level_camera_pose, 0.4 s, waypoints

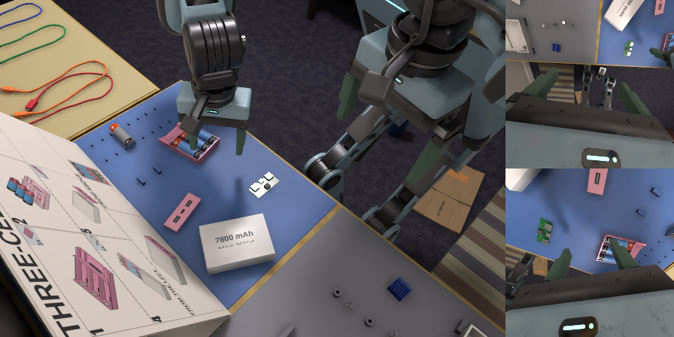R -42 535 455, -1 100 0, -99 -1 10, 72. L 171 355 318, 0 100 0, -57 0 82, 110. Camera 595, 3 80 60, 100 -4 0
R489634364499600500401499510072 L543589329500600500443500582110

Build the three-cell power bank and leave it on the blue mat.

R502634357499600500409499458072 L543589330500600500443500582110
